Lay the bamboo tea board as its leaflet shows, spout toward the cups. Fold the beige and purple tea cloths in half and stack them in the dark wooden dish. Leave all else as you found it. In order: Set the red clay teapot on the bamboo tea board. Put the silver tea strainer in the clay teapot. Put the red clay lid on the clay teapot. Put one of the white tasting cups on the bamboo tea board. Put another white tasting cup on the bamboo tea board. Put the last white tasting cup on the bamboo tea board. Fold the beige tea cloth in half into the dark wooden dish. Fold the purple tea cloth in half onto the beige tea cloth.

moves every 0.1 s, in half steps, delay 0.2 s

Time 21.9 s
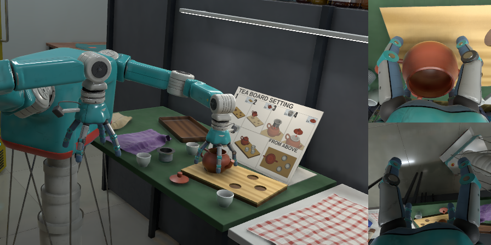C518 R448611511499600500523500597126t500427623i572500623m500572623r428500623e386565475 L541650602501600500600499505126t500571623i571500623m500430623r429500623e504596664

Li501500500
hold
hold
hold
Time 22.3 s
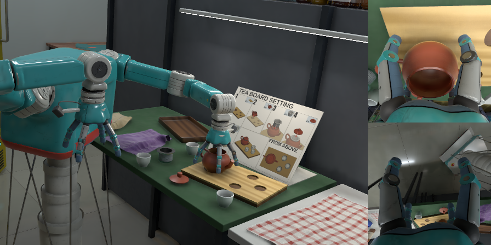C518 R448611511499600500523500597126t500427623i572500623m500572623r428500623e386565475 L541650602501600500600499505126t500573623i573500623m500427623r427500623e504596664

hold
L498488500
L498474500
L498454502
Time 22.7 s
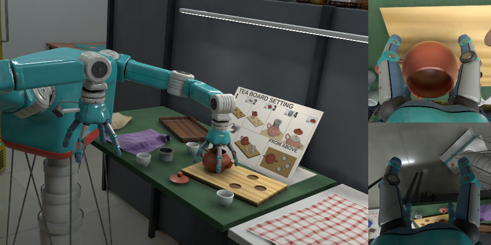C518 R448611511499600500523500597126t500427623i572500623m500572623r428500623e386565475 L541650602501600500600499505126t500573623i573500623m500427623r427500623e504596664

L496436502500500502500
L481428508
L458430518
L435448529
